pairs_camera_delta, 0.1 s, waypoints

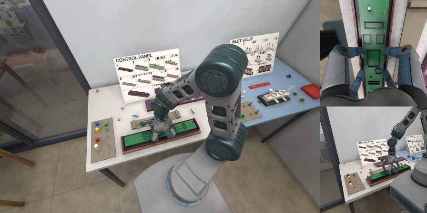R 6 142 783, 0 60 80, 49 -70 52, 80, tips 0 -49 157, 50 0 157, 0 50 157, -49 0 157. Base. Head -23 52. Camera 759, 0 -61 -79

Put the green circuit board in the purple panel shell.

position x=+0 y=+0 z=+0 rotation rx=+0.2 ry=+0.1 rz=-0.1 grip=+19 thumb thumb_x=+0 thumb_y=-16 thumb_z=+4 index index_x=+31 index_y=+1 index_z=+2 middle middle_x=-1 middle_y=+15 middle_z=+4 ring ring_x=-31 ring_y=+1 ring_z=+3 | base forward=+0 left=+0 turn_left=+0.0 | head pan=+0.1 tilt=+0.0
